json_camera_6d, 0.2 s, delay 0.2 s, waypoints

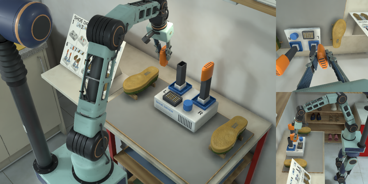R 116 -168 1502, 17 55 82, -85 -33 40, 30. Base. Camera 1187, -3 -74 -67
{"arm": {"position": [0.116, -0.168, 1.502], "rotation": [-0.495, 0.763, -0.415, -0.852, -0.334, 0.403], "gripper": 0.030}, "base": [0.000, 0.000, 0.000]}

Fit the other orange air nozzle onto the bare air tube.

{"arm": {"position": [0.161, -0.192, 1.489], "rotation": [-0.608, 0.711, -0.355, -0.769, -0.414, 0.488], "gripper": 0.023}, "base": [-0.001, 0.000, 0.000]}
